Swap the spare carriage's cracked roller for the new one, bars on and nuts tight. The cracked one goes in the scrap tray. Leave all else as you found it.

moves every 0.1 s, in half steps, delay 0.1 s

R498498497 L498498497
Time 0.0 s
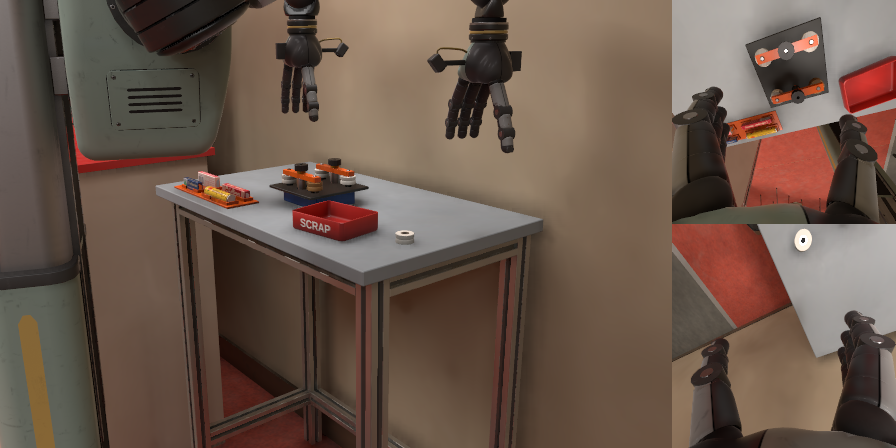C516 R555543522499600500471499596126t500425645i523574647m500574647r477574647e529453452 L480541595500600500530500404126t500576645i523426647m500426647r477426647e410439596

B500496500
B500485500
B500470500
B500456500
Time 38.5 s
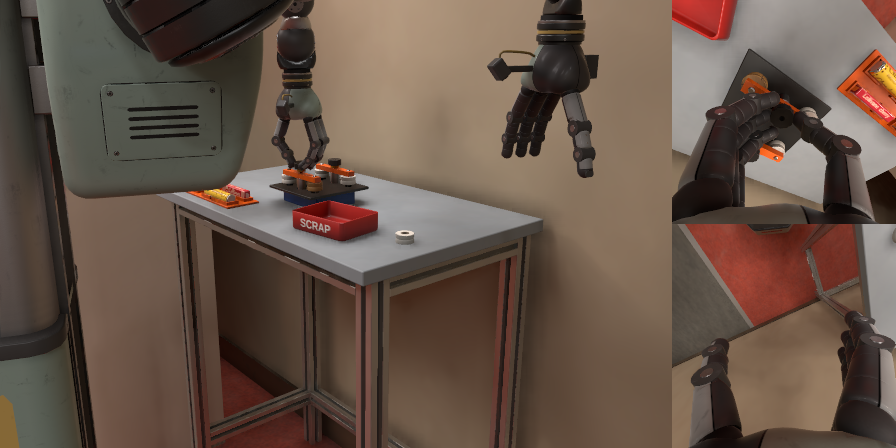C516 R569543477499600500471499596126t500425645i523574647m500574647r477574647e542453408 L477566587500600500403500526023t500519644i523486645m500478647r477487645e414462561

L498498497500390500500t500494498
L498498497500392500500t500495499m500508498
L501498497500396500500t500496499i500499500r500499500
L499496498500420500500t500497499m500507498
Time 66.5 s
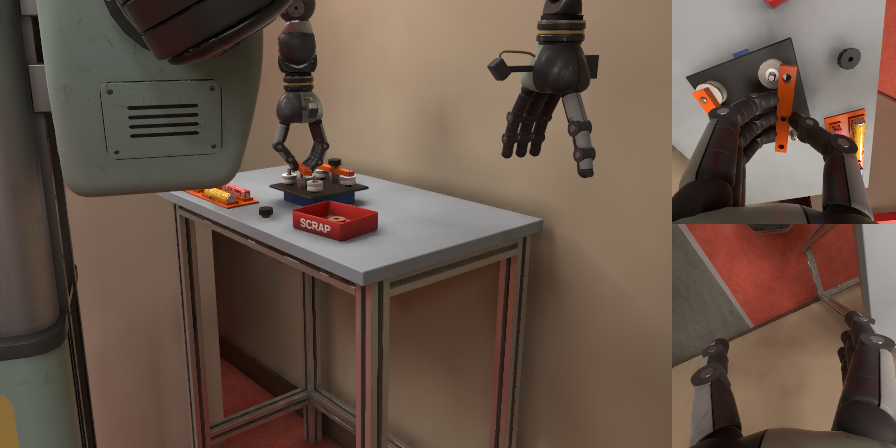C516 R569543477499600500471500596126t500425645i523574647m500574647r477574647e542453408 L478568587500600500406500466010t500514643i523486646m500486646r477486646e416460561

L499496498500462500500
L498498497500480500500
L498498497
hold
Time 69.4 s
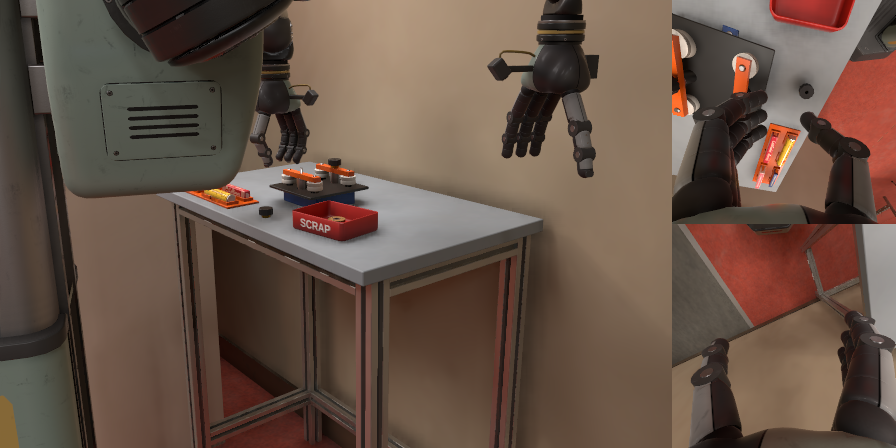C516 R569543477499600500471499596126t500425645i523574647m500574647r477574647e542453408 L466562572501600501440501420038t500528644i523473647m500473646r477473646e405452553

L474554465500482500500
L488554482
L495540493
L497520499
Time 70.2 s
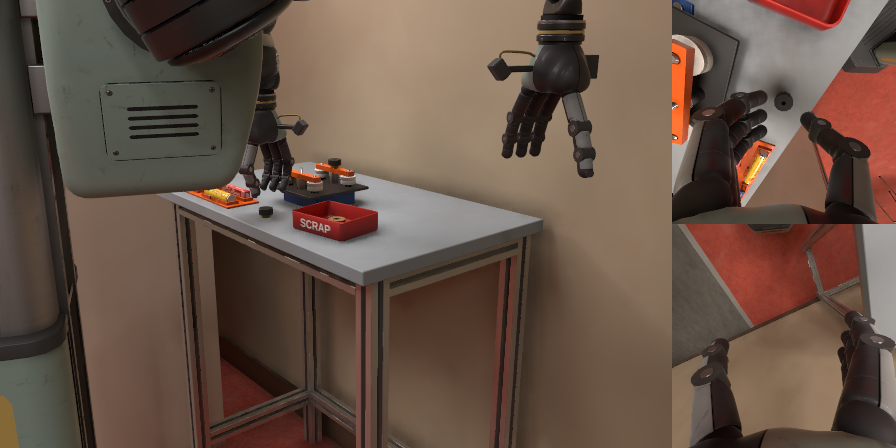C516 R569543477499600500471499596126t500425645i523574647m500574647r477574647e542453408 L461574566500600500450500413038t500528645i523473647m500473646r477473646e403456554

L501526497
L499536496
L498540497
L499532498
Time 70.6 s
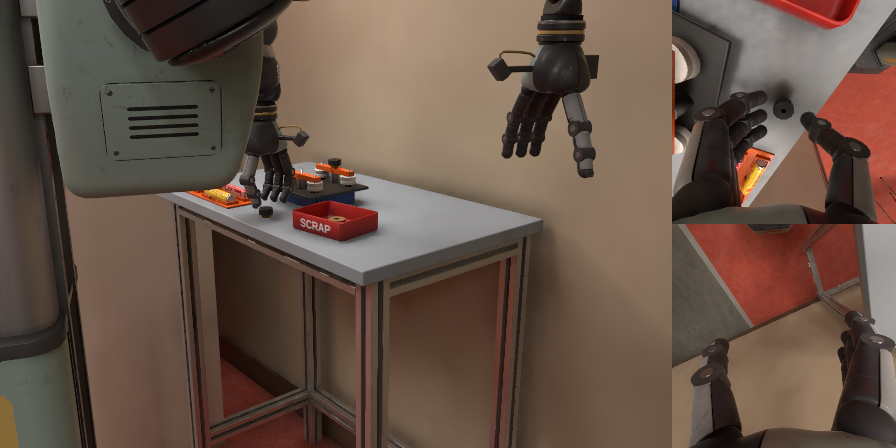C516 R569543477499600500471500596126t500425645i523574647m500574647r477574647e542453408 L461580566500600500450500413038t500528645i523473647m500473646r477473646e404459556

L499520498
L498508497
hold
hold
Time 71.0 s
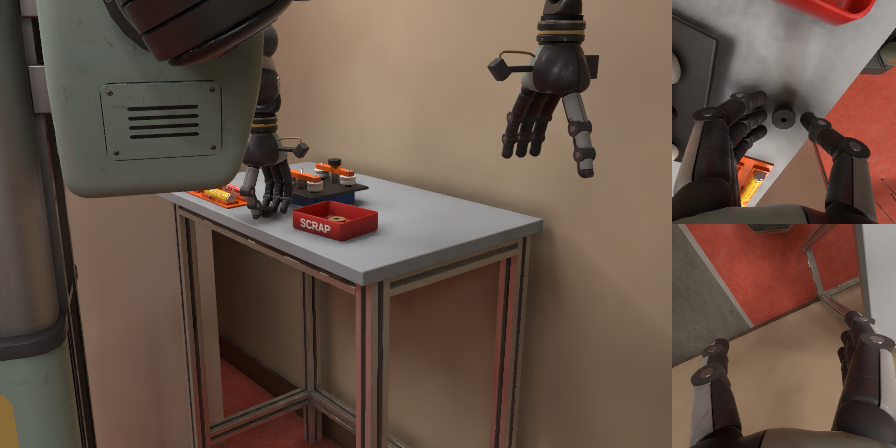C516 R569543477499600500471500596126t500425645i523574647m500574647r477574647e542453408 L461584566500600500450500414038t500528645i523473647m500473646r477473646e406462558

hold
Lt500497500i500504500m500503500r500503500
L502498499t500496500i500505500m500505500r500504500
Li500505500r500504500
Lt500496500i500505500m500505500r500504500
Lt500496500i500504500m500505500r500504500
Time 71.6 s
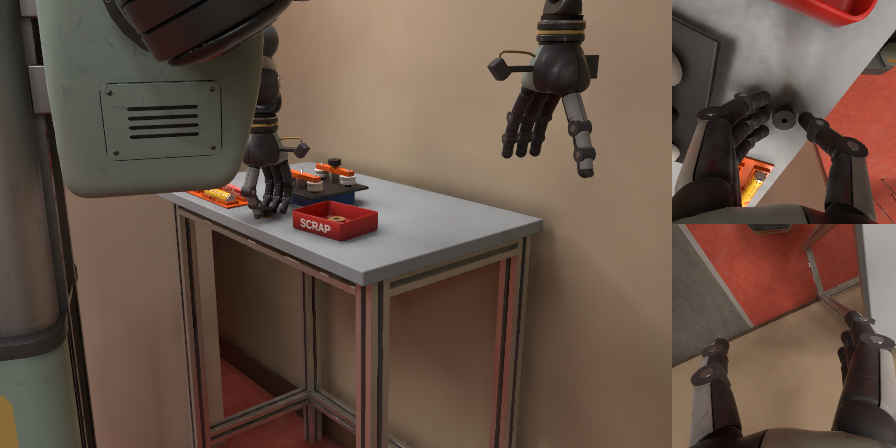C516 R569543477499600500471500596126t500425645i523574647m500574647r477574647e542453408 L461584566500600500450500414032t500526644i523476647m500476646r477476646e406462558

Lt500496500i500503500r500504500
Lt500494498i500504499m500503499r500503499
L499494498t500479492i500511496m500511496r500510497
L499482498t500468483i500518493m500519493r500517494
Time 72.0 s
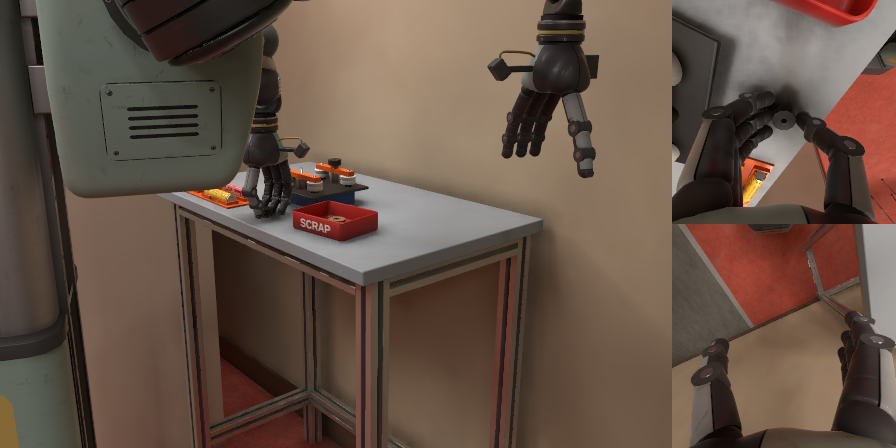C516 R569543477499600500471500596126t500425645i523574647m500574647r477574647e542453408 L461584566500600500450500414025t500522644i523481646m500480647r477480646e406462558

L498468497m500521492
L498452497t500479490i500509497m500524492r500509497
L498442497t500490497i500501501m500525493r500501501
L499436498t500498501i500495503m500523494r500495503
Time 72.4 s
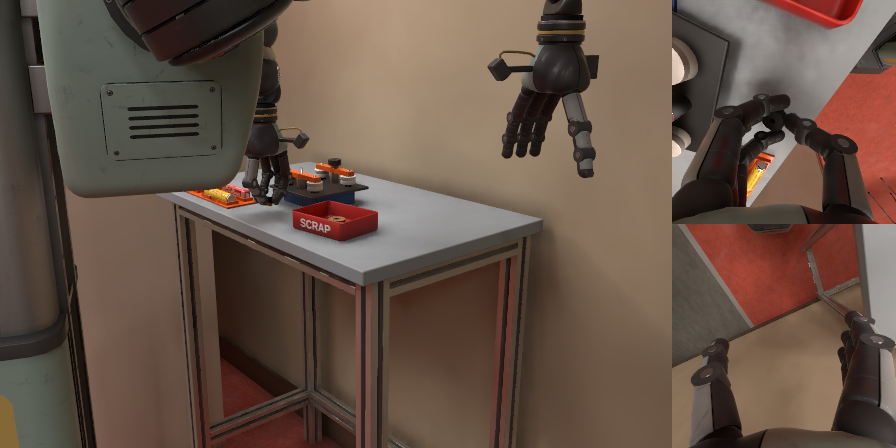C516 R569543477499600500471500596126t500425645i523574647m500574647r477574647e542453408 L461578566500600500450500413020t500508639i523498640m500471649r477496641e404458556

L502438499500498500500t500503503i500492504m500520495r500492504
L512440514500494500500t500504502i500492503m500517495r500492503
L524444532500492500500t500503501i500493503m500514496r500493502
L538464549500488500500t500501500i500495502m500510497r500495501
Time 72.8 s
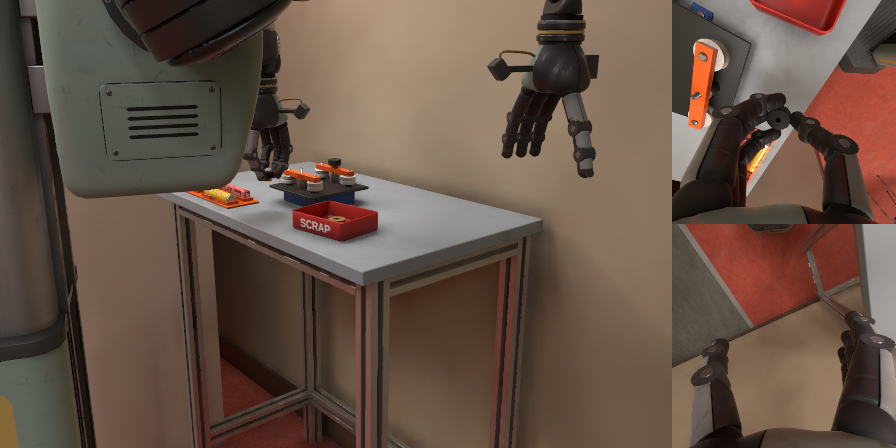C516 R569543477499600500471499596126t500425645i523574647m500574647r477574647e542453408 L463565567500600500452501413022t500516644i523492644m500476648r477489645e401452551

L549480561500484500500i500496501m500508498r500496501
L554492568500482500500t500499500e552536540
L550498563500482500500m500506499r500498501
L535506544500486500500i500498501m500505499
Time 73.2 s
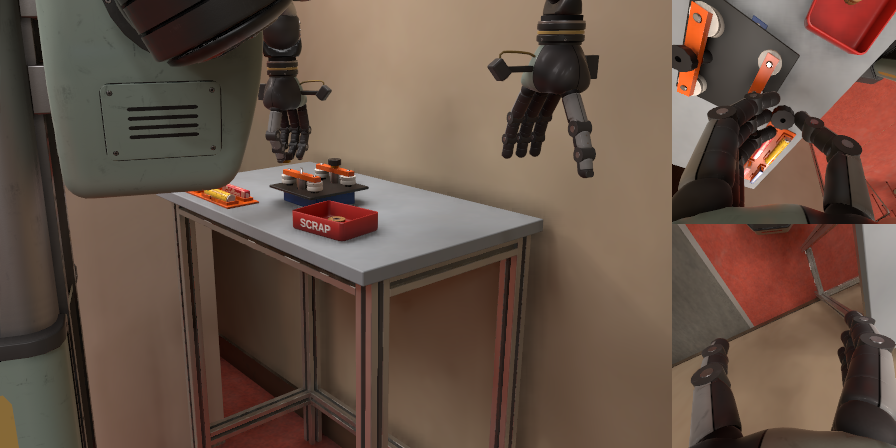C516 R569543477499600500471500596126t500425645i523574647m500574647r477574647e542453408 L473560580500600500461500408023t500521645i523486646m500479647r477484646e408456557

L517512522t500498499
L506508508502498499500m500504499r500499500
Lt500498499
hold
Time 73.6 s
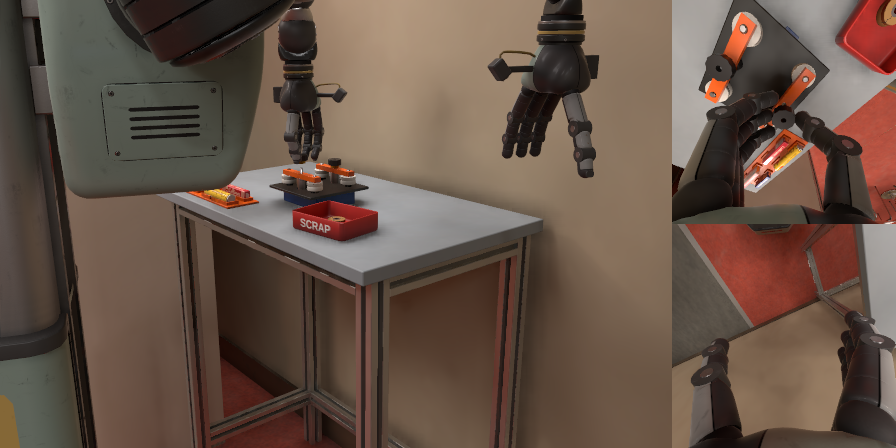C516 R569543477499600500471500596126t500425645i523574647m500574647r477574647e542453407 L478562587500600500468500405024t500521645i523485647m500480647r477483646e414462561

Lr500499500
hold
L499504496
L501508494501500502500t500499500
L499510496
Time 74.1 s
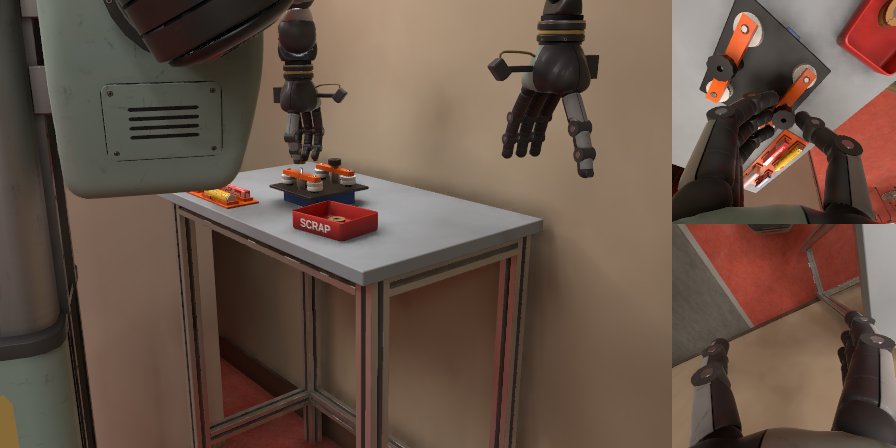C516 R569543477499600500471500596126t500425645i523574647m500574647r477574647e542453408 L478563587500600500468500405024t500521645i523485647m500480647r477482646e414462561

L498510497
L498510497
L498510497t500498499
hold
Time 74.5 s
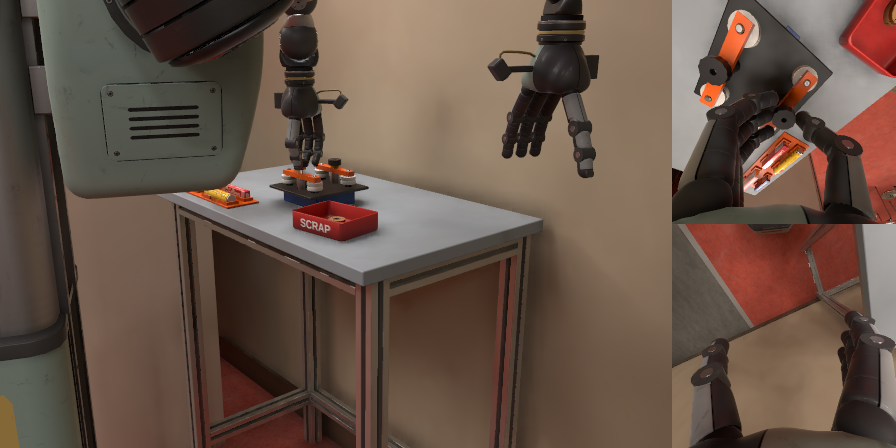C516 R569543477499600500471500596126t500425645i523574647m500574647r477574647e542453408 L478565587500600500468500405024t500522646i523485647m500480647r477482646e414464562

hold
hold
L499498498t500493498i500502499m500507498r500503499
L497498499500510500500t500484494i500507497m500511496r500507497
L497498499500548500500t500475489i500512495m500516494r500512496
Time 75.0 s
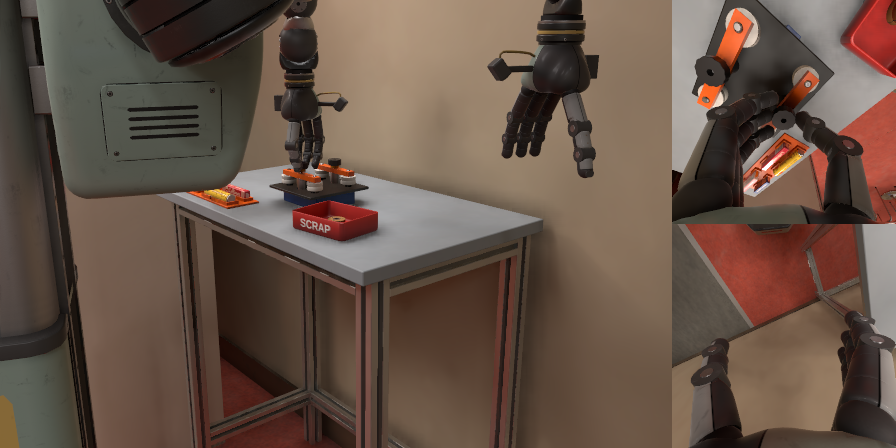C516 R569543477499600500471500596126t500425645i523574647m500574647r477574647e542453408 L478566587500600500468500405024t500522645i523485646m500480647r477482646e415464562

L497498499502584499500t500474488i500511496m500517494r500511496
L498496501502604499500t500476489i500506498m500518494r500507498
L499496503502608499500t500481492i500501500m500517495r500501500e515478497
L501498502500608500500t500486494i500497501m500515495r500497501
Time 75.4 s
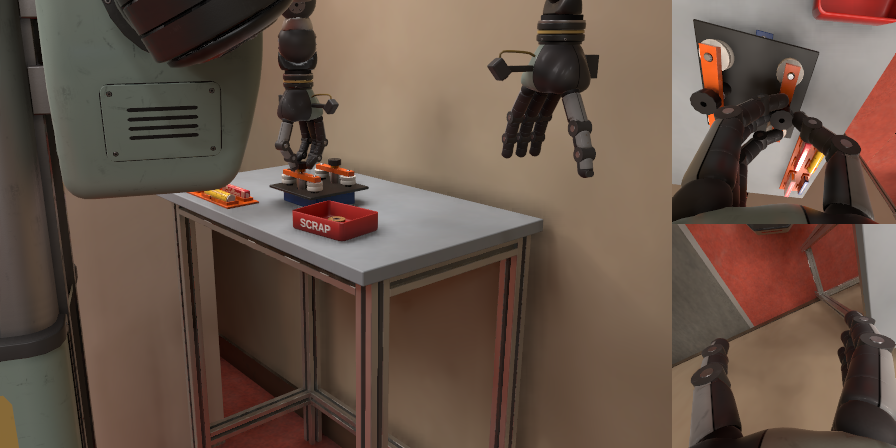C516 R569543477499600500471499596126t500425645i523574647m500574647r477574647e542453408 L478566586500600500424500435021t500518644i523496642m500479647r477494642e415462561

L503496501500608500500t500490496i500495502m500512496r500495502
L503496501502608499500t500493498i500494503m500511497r500494503
L503496501502608499500t500493498i500495502m500510497r500495502e520474494
L502496499500608500500t500491497i500498501m500512497
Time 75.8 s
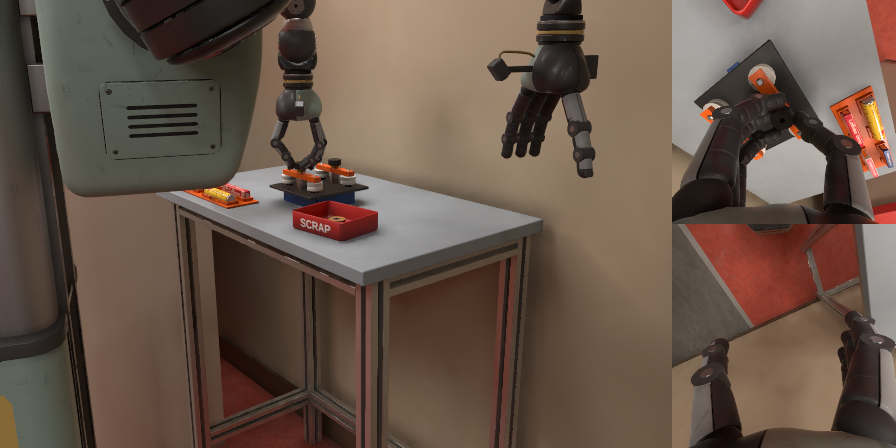C516 R569543477499600500471500596126t500425645i523574647m500574647r477574647e542453408 L477567587500600500400500510022t500519644i523492644m500479647r477490644e418456560

L502498499500608500500t500491497i500499500m500511497r500499500
L502498499501610497500e525472490
L501496497501608497500
L502496496502610499500
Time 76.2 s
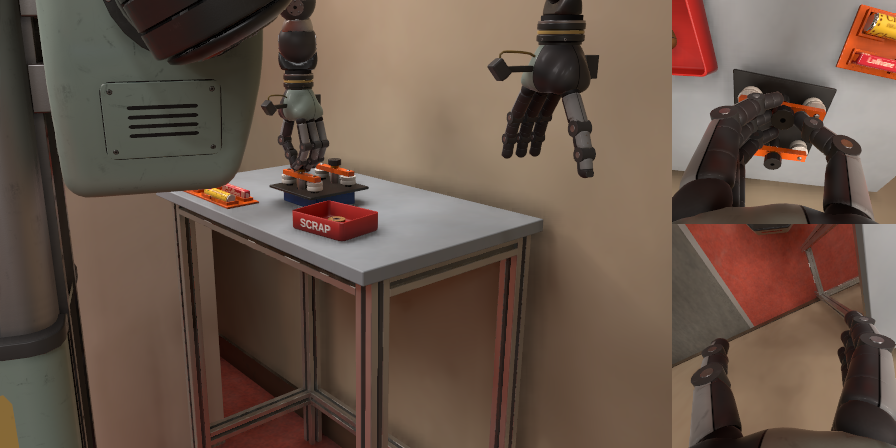C516 R569543477499600500471500596126t500425645i523574647m500574647r477574647e542453408 L478567587500600500437500577022t500519645i523490645m500480647r477487645e422450558

L502498496500608500500
L501498494500608500500
L499496496502610499500
L499498496502606499500e534474489
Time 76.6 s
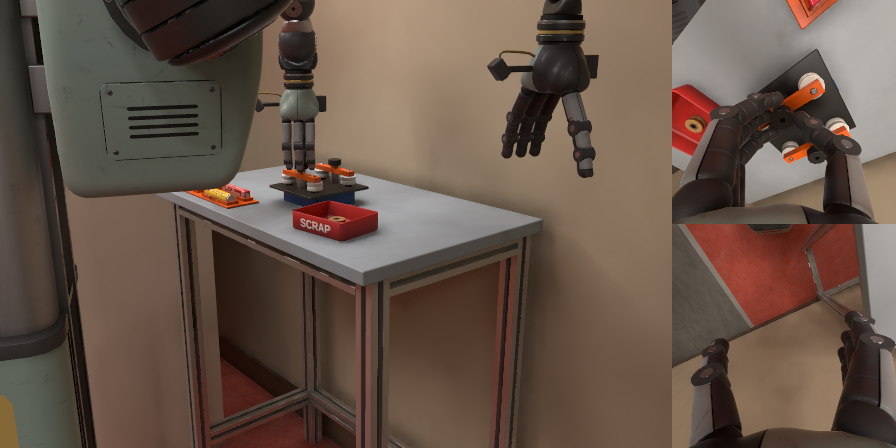C516 R569543477499600500471500596126t500425645i523574647m500574647r477574647e542453408 L478566587500600500513500599022t500519645i523490645m500480647r477488645e427445556

L499498496500608500500
L498498494500608500500
L498498494500608500500
L498498494500606500500
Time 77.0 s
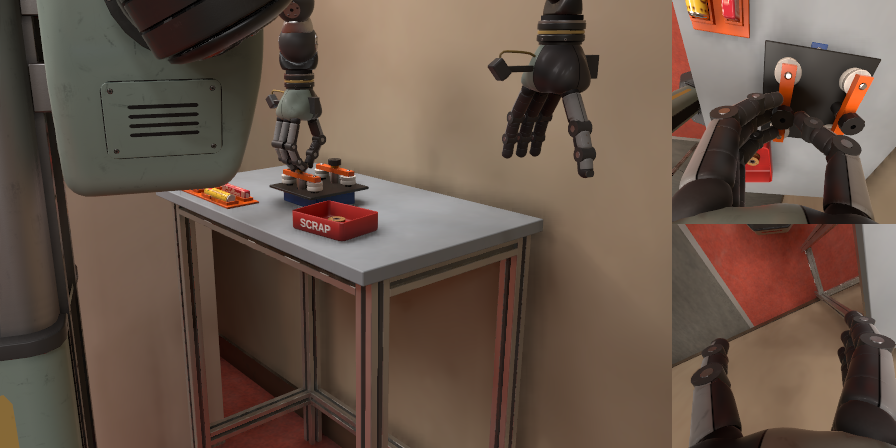C516 R569543477499600500471500596126t500425645i523574647m500574647r477574647e542453408 L478566587500600500581500559022t500519645i523490645m500479647r477488645e434439553

L497498495502606499500e523490491
L497496495502608499500e514496495
L497496495500606500500e504504502
L496498498500608500500e505504504
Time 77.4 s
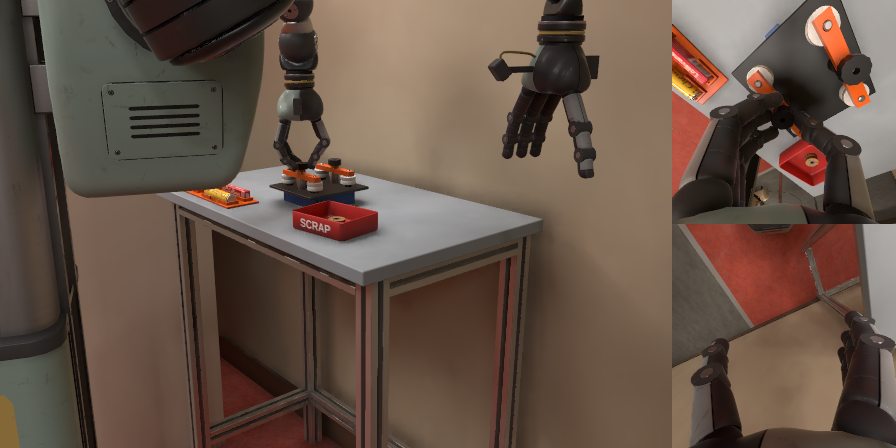C516 R569543477499600500471500596126t500425645i523574647m500574647r477574647e542453408 L478566587500600501599500483022t500519645i523490645m500479647r477488645e439436550

L496498498500608500500m500512496e502504503
L496496498500608500500
L496498498500600500500
L496498498500564500500
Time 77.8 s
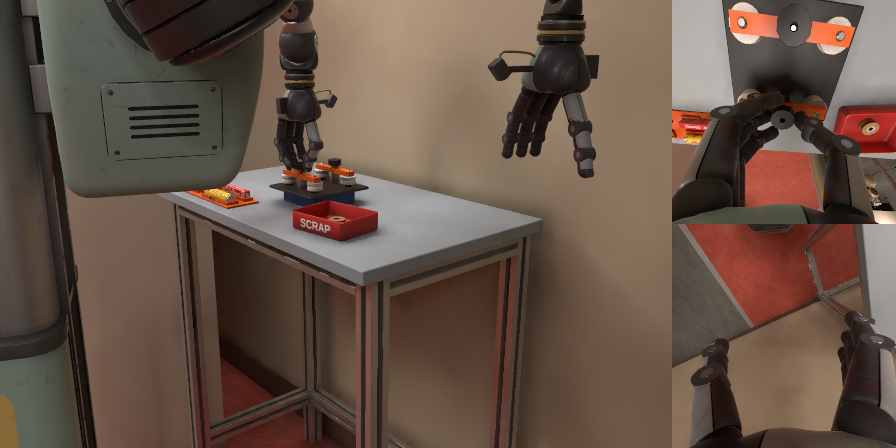C516 R569543477499600500471500596126t500425645i523574647m500574647r477574647e542453408 L478566587500600500557500418022t500519645i523490645m500480647r477488645e440436550

hold
hold
L497498499502500499500
hold
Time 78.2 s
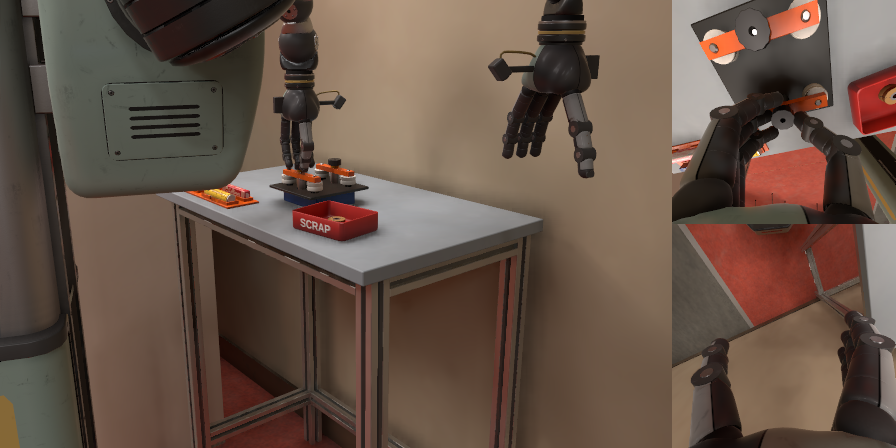C516 R569543477499600500471500596126t500425645i523574647m500574647r477574647e542453408 L478566587500600500531500405022t500520645i523490645m500480647r477488645e442434549

hold
L497498499500498500500t500493498m500509498
L497498499500494500500t500498499m500503499
L496498498500484500500t500501500m500499500
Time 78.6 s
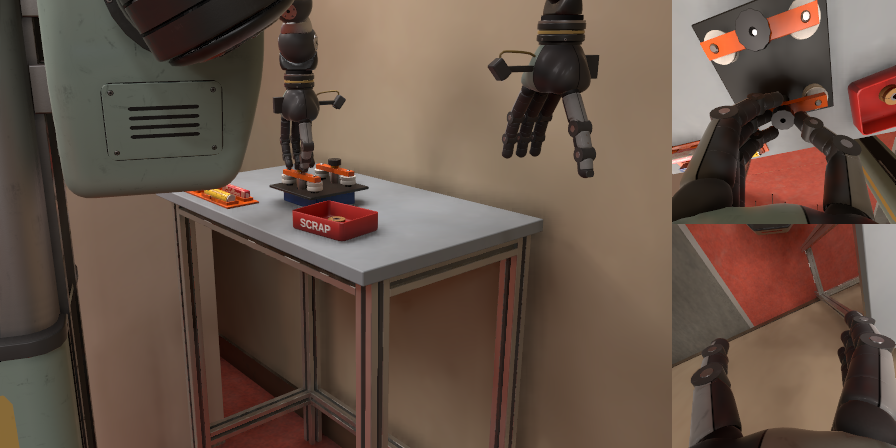C516 R569543477499600500471499596126t500425645i523574647m500574647r477574647e542453408 L478566587500600500532500405022t500520645i523490645m500480647r477488645e442434549

L496498498500468500500i500499500r500499500
L499498498500438500500i500498500m500499500r500498500
L499498498500408500500t500501500m500499500
L499498498500392500500t500503500i500496500m500497500r500496500
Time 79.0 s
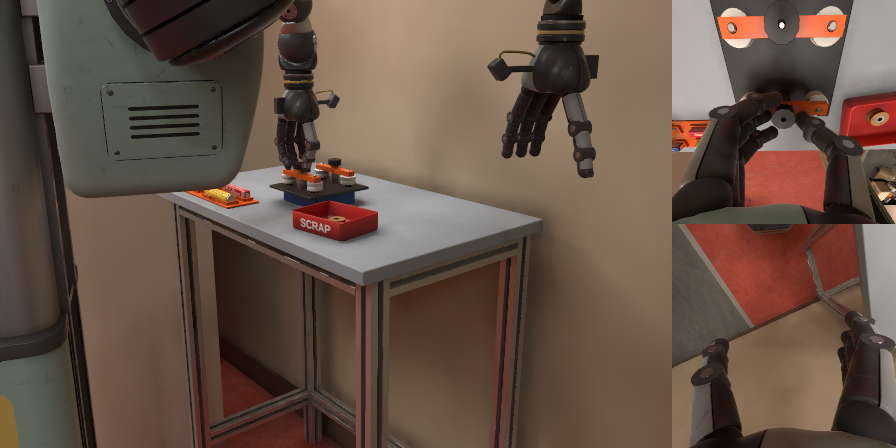C516 R569543477499600500471499596126t500425645i523574647m500574647r477574647e542453408 L478567587500600500563500422026t500522645i523489645m500478647r477486645e439436550

L499498498500392500500t500507500i500490501m500495500r500491501
L499498498500392500500t500507499i500489501m500497499r500491501
L499498498500394500500t500504499i500491501m500499499r500493501
L501496497500394500500t500501500i500495501r500496501
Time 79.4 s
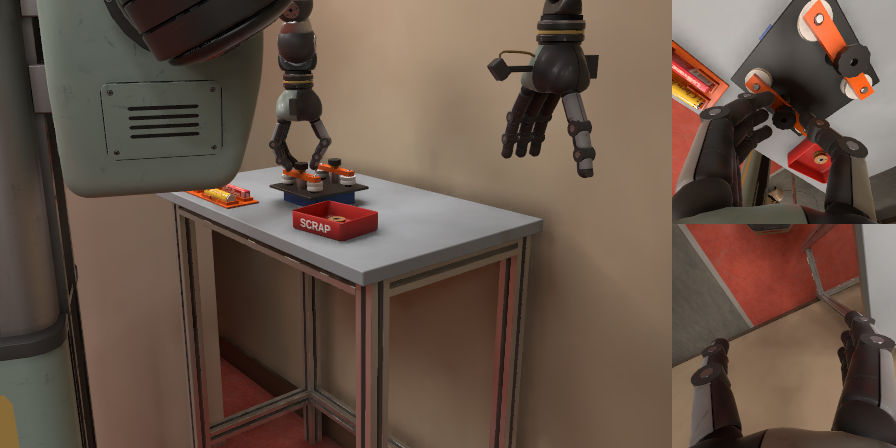C516 R569543477499600500471500596126t500425645i523574647m500574647r477574647e542453408 L478567587500600500600500491035t500528645i523479646m500474647r477478646e432441554

L499496496498390501500t500499500i500497501
L498498497498390501500
L499498498500390500500r500499500
L499498498501392502500e486526512
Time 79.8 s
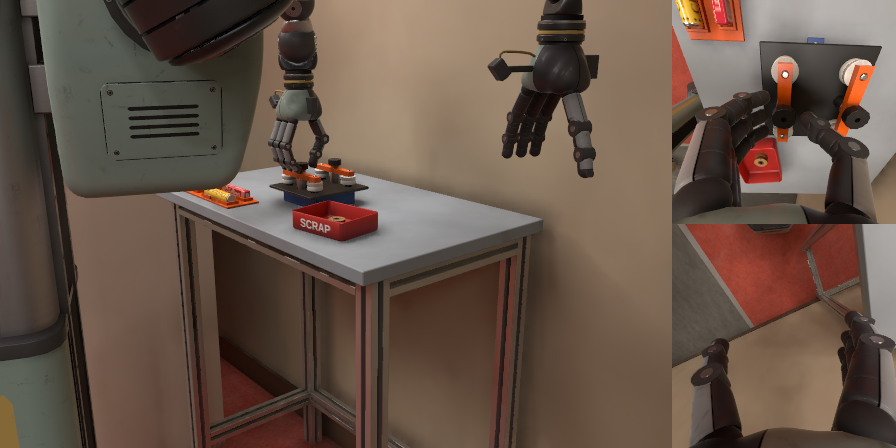C516 R569543477499600500471499596126t500425645i523574647m500574647r477574647e542453408 L478567587500600500574500567035t500528645i523475647m500475647r477476646e425446557

L498498497500392500500
L498498497500390500500
L498498497498392501500
L499498498498392501500
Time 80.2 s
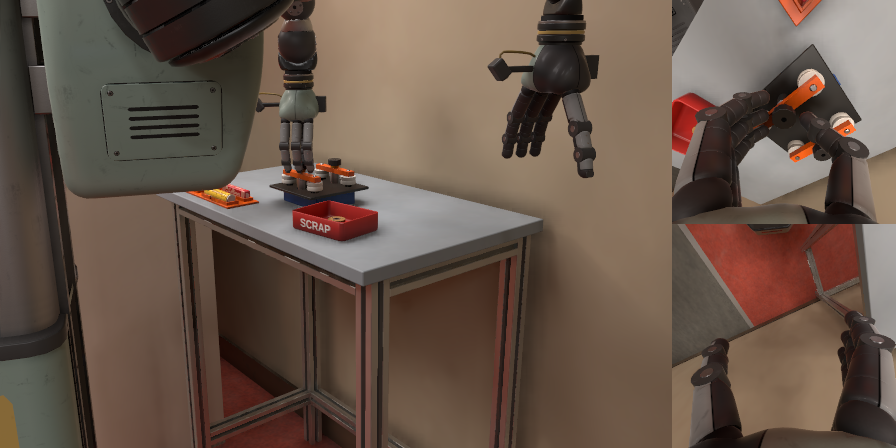C516 R569543477499600500471499596126t500425645i523574647m500574647r477574647e542453408 L478567587500600500503500600035t500527645i523475647m500475647r477475646e421452559

L499498498500392500500
L498498497500394500500
L498498497500392500500
L498496497500390500500e496524508
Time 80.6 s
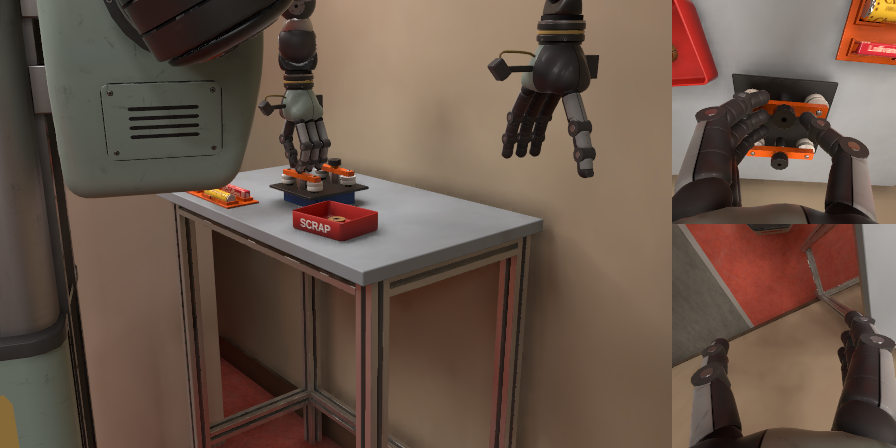C516 R569543477499600500471499596126t500425645i523574647m500574647r477574647e542453408 L478567587500600500430500571035t500527645i523475647m500475647r477475646e417458560

L498498497500390500500
L498498497498390501500
L501498497498390501500
L499496498500392500500
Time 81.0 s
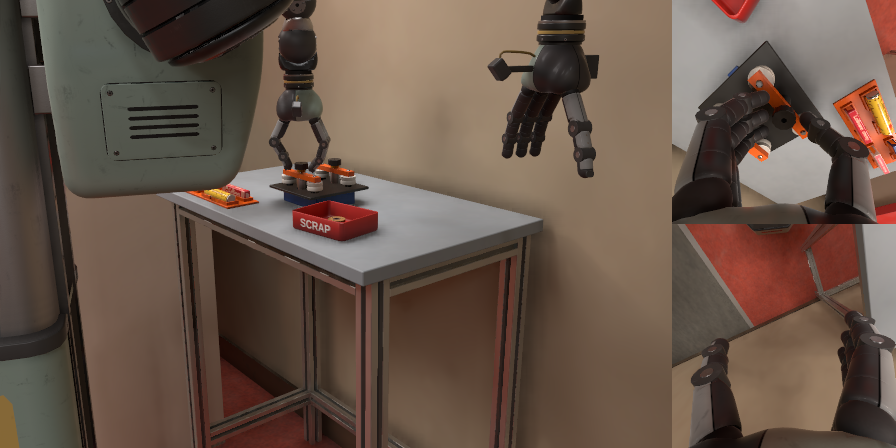C516 R569543477499600500471499596126t500425645i523574647m500574647r477574647e542453408 L478567587500600500400500498035t500527645i523475647m500475647r477475646e415463562

L498498497500390500500
L498498497500392500500
L498498497500394500500
L498498497500392500500
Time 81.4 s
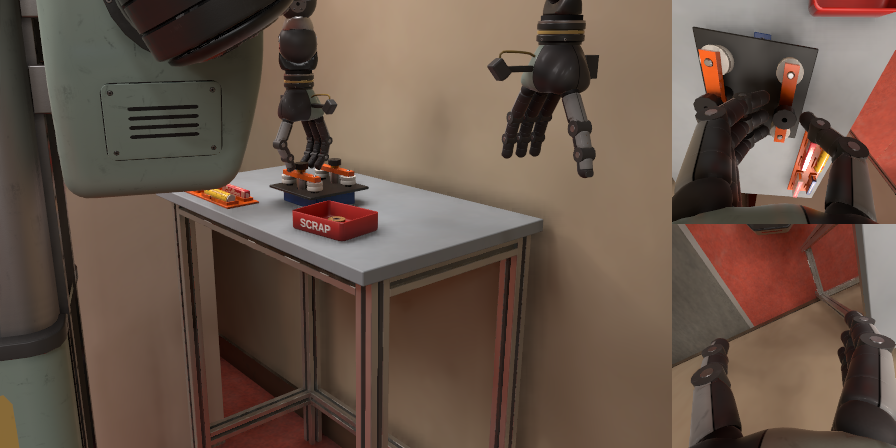C516 R569543477499600500471499596126t500425645i523574647m500574647r477574647e542453408 L478567587500600500426500432035t500527645i523475647m500475647r477475646e413467563

L499498498500400500500
L499498498500438500500
hold
L498498497500496500500
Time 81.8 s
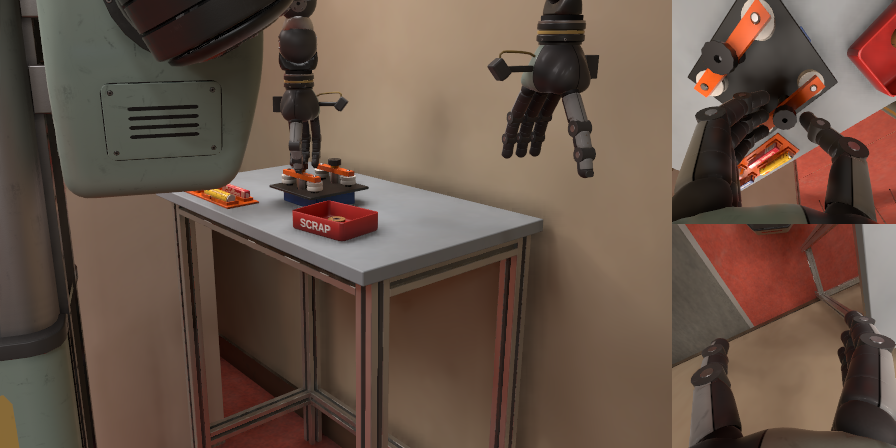C516 R569543477499600500471500596126t500425645i523574647m500574647r477574647e542453408 L478567587500600500484500401035t500527645i523475647m500475647r477475646e412470563

hold
hold
L498496497500502500500t500499500i500502500m500502500r500501500
L498496497500504500500t500495500i500505500m500505500r500505500
Li500505500
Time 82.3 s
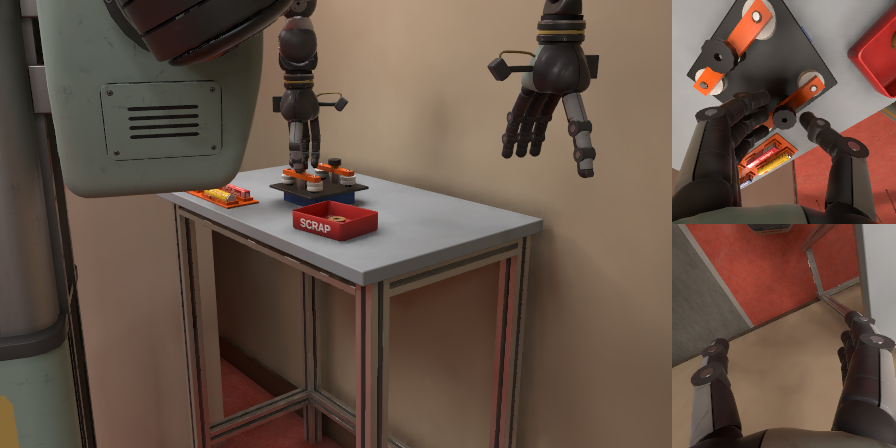C516 R569543477499600500471500596126t500425645i523574647m500574647r477574647e542453408 L478567587500600500486500401035t500527645i523475647m500475647r477475646e412470563

L498498497502510499500t500496500i500505500m500505500r500505500
L499498498502548499500t500496500i500505500m500505500r500505500
L499498498500588500500t500496500
L498498497500608500500t500494498i500503499m500503499r500503499e512484499
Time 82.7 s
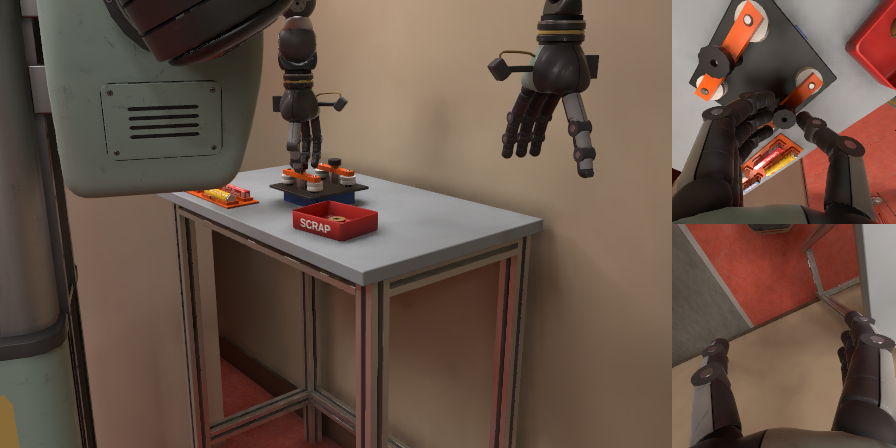C516 R569543477499600500471500596126t500425645i523574647m500574647r477574647e542453408 L478567587500600500470500405025t500523645i523482647m500480647r477481646e412469563

L498498497502610499500t500478491i500510496m500512496r500510496
L498496497502610499500t500467482i500517493m500519492r500516493
L499496498502610499500t500467481i500515493m500521491
L503496501502610499500t500471484i500510496m500525490r500509496
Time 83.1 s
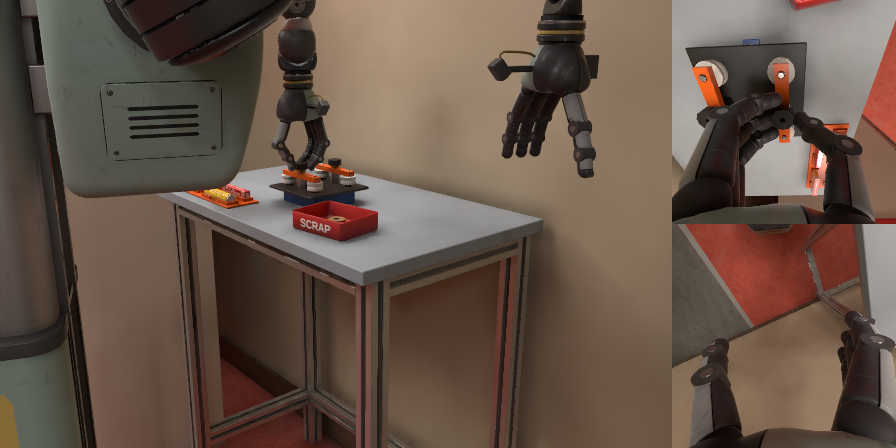C516 R569543477499600500471500596126t500425645i523574647m500574647r477574647e542453408 L477567587500600500410500456021t500518644i523492643m500479647r477491643e414465562

L506496501502612499500t500477488i500502500m500525491r500502500
L506494498500610500500t500482492i500497503m500521494r500498503
L507494495500612500500t500485494i500495503m500519495r500495503
L507496495502612499500t500488496i500494503m500517496r500495503
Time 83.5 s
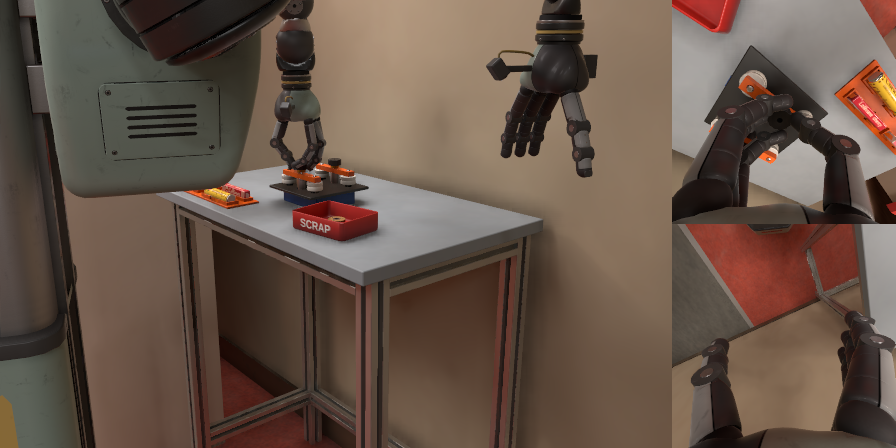C516 R569543477499600500471500596126t500425645i523574647m500574647r477574647e542453408 L477567587500600500407500536021t500516643i523499641m500477647r477498641e415461561

L504496495502612499500t500491497i500494502m500514496r500494502
L503496493500612500500t500494498i500494502m500512497r500494502
L503496493500612500500t500496498i500494502m500510497r500494502e523472494
L501498494500612500500t500496499i500495502m500508498r500495502
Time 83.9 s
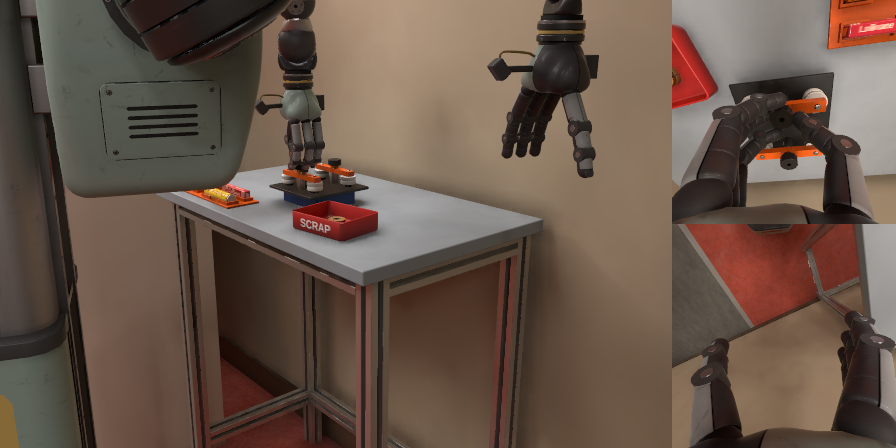C516 R569543477499600500472499596126t500425645i523574647m500574647r477574647e542453407 L478567587500600500463500593022t500519645i523492644m500479647r477491644e418456560

L499498496502612499500m500509497
L499496496502610499500t500491497i500501500m500511497r500501500
L499498496500610500500t500490496r500502499
L498498497500612500500t500489496m500511497
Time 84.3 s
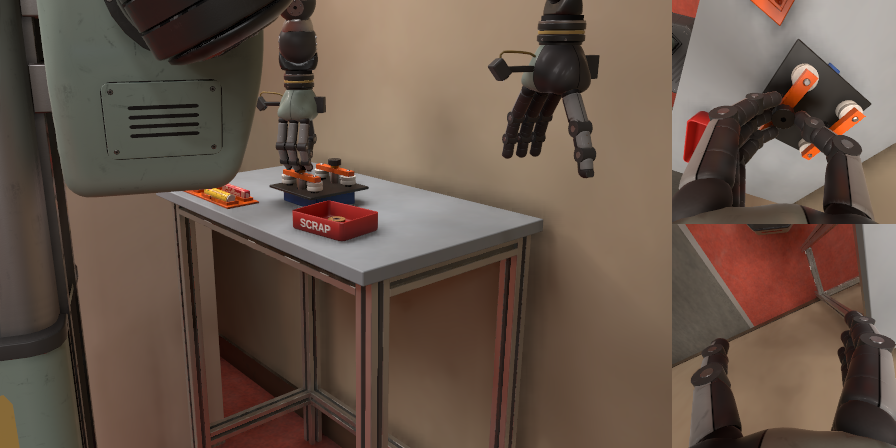C516 R569543477499600500471500596126t500425645i523574647m500574647r477574647e542453408 L478567587500600501544500590023t500520645i523488645m500480647r477487646e423450558

L498496497500610500500t500490497e528472488
L497496495500610500500
L497498495502608499500t500491497
L498498497501612497500
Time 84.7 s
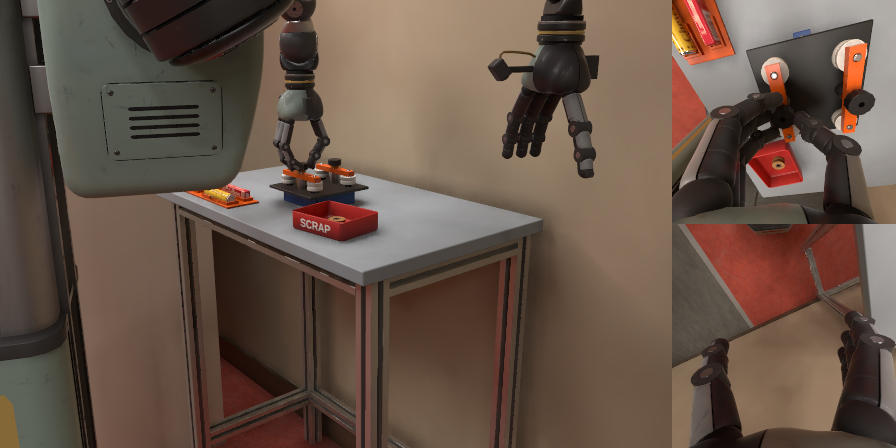C516 R569543477499600500471500596126t500425645i523574647m500574647r477574647e542453408 L478567587499600500596501528022t500520645i523490645m500479647r477489645e428444555

L496496498500612500500t500492498m500510497r500499501
L496498498500612500500t500493498i500499500e541476486
L496498498500610500500t500493498
L496498498502610499500t500494498m500509497r500499500
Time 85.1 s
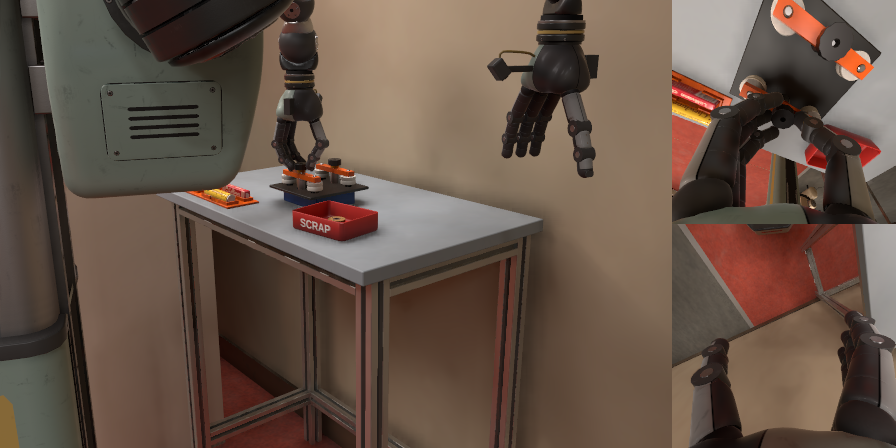C516 R569543477499600500471500596126t500425645i523574647m500574647r477574647e542453408 L478567587500600500590500457023t500520645i523490645m500479647r477488645e435438552

L497498499502602499500t500495499i500498501m500508498
L497496499500562500500t500496499r500499500
L499498498500522500500m500509497
Lm500508497
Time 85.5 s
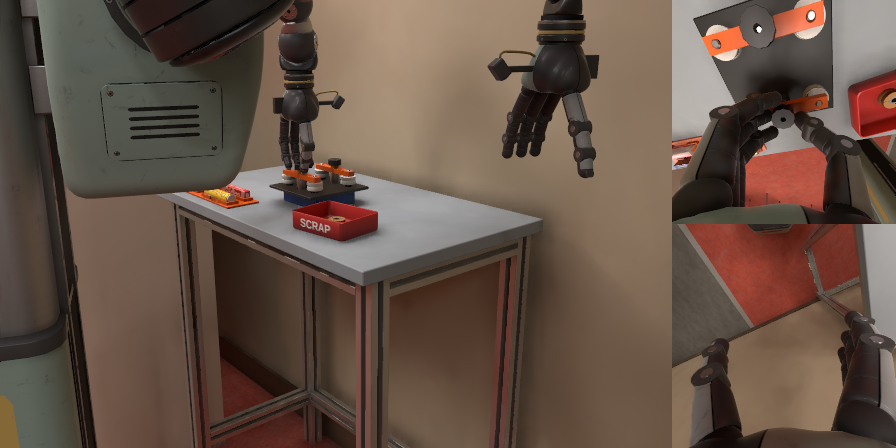C516 R569543477499600500471499596126t500425645i523574647m500574647r477574647e542453408 L478567587500600500533500406023t500520645i523488646m500480647r477487646e441435549

Lm500507498
Lt500497499m500505499r500499500
Lt500499500m500502500
L499498498500496500500t500501500m500499500
L499498498500484500500i500499500
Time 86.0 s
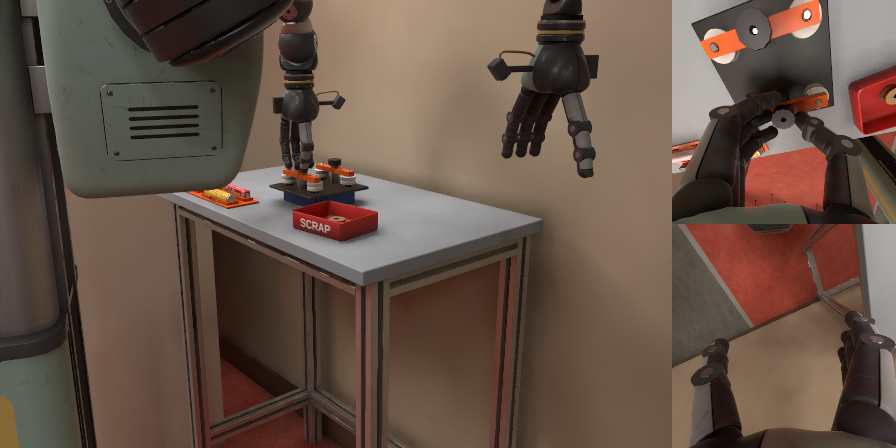C516 R569543477499600500471500596126t500425645i523574647m500574647r477574647e542453408 L478567587500600500532500405023t500521645i523488646m500479647r477487646e442435549

L498500497500468500500t500501500i500498500r500499500
L498498497500438500500t500501500i500498500m500499500r500498500
L499498498500408500500t500503500i500496500m500497500r500496500
L499498498500394500500t500506499i500491500m500493499r500491500
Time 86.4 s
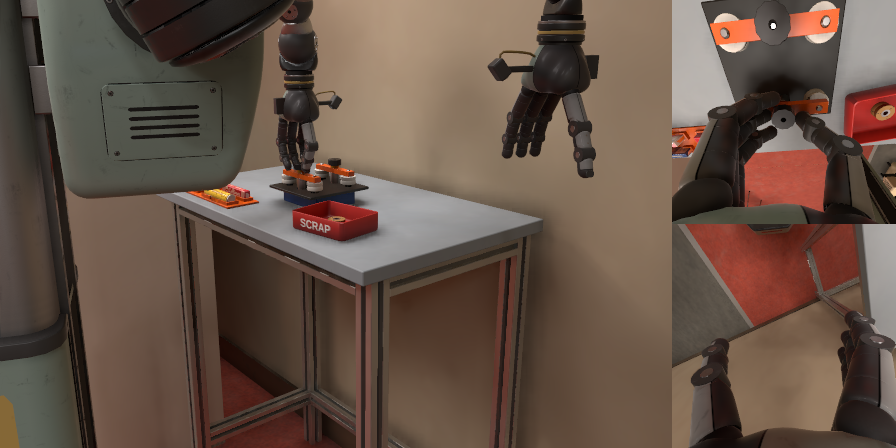C516 R569543477499600500471499596126t500425645i523574647m500574647r477574647e542453408 L478567587500600500555500417026t500522646i523486646m500478648r477485646e439436551

L499498498500394500500i500490500m500495499
L499496498500392500500t500502500m500499500r500494501
L498496497500392500500i500496501m500501500r500496501
L498498497501390502500m500502500
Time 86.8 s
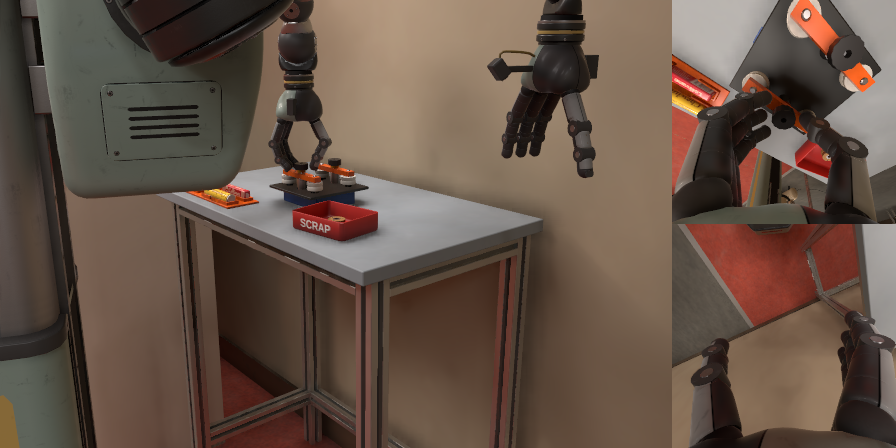C516 R569543477499600500471500596126t500425645i523574647m500574647r477574647e542453408 L478567587500600500596500471036t500527645i523478646m500473647r477478646e431441554

L498498497501390502500e483526514
L499498498500392500500
L501498497500392500500
L498498497500392500500
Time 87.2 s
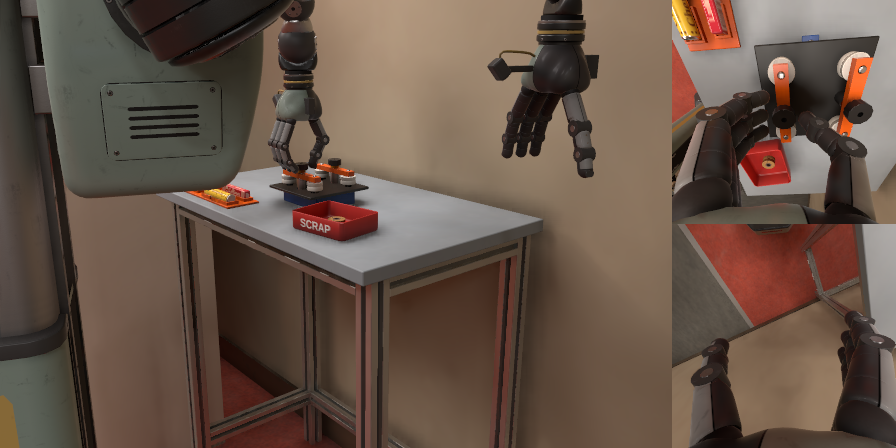C516 R569543477499600500471499596126t500425645i523574647m500574647r477574647e542453408 L478567587500600500581500559034t500527645i523475647m500475647r477475647e425446556

L498498497500390500500
L498498497500390500500
L499498498498392501500
L499498498498394501500e492526510
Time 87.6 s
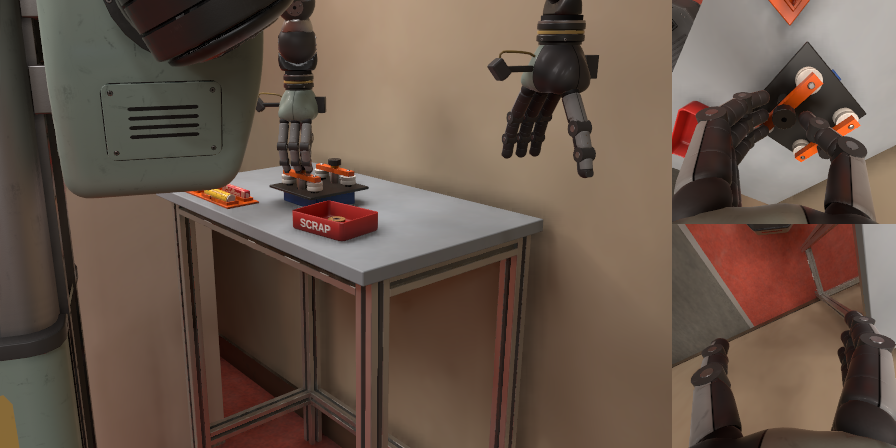C516 R569543477499600500471499596126t500425645i523574647m500574647r477574647e542453408 L478567587500600501512499599034t500527645i523475647m500475647r477475647e420453559

L499498498500392500500
L498496497500392500500
L498496497500392500500
L498498497500392500500
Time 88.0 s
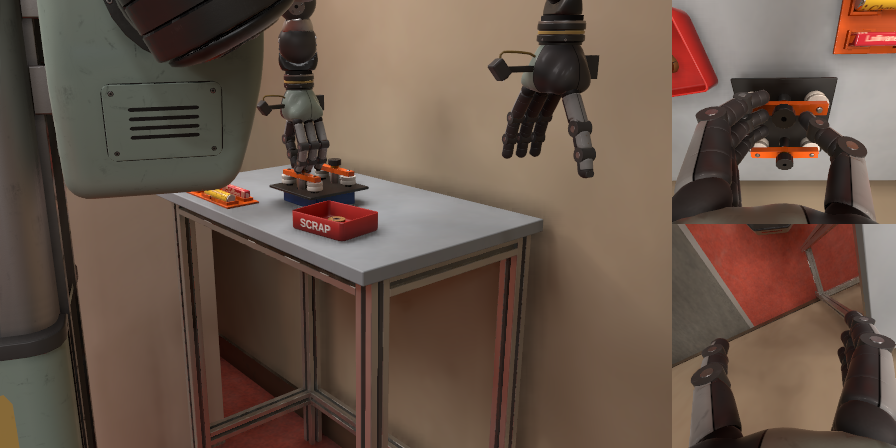C516 R569543477499600500471499596126t500425645i523574647m500574647r477574647e542453408 L478567587500600500437500578034t500527645i523475647m500475647r477475647e417458560

L498500497500392500500
L498498497498390501500
L498498497498390501500
L499496498500390500500
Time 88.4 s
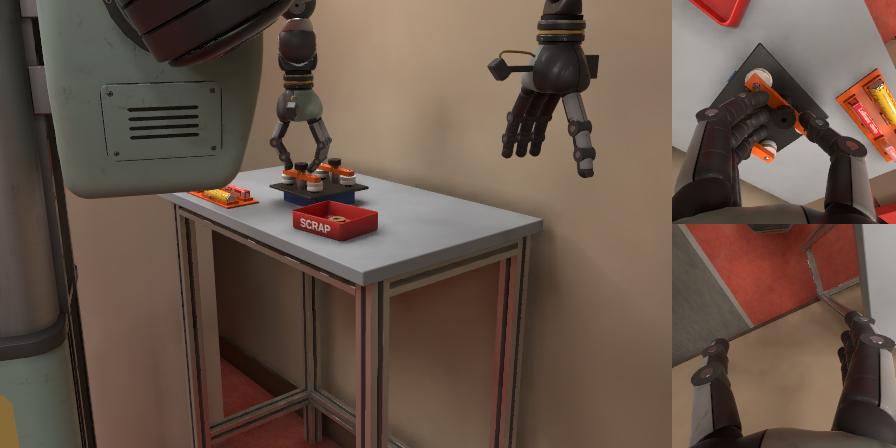C516 R569543477499600500471499596126t500425645i523574647m500574647r477574647e542453408 L478567587500600500402500518034t500527645i523475647m500475647r477475647e415464562

L499498498500392500500
L498498497500390500500
L498498497500392500500
L498496497500392500500
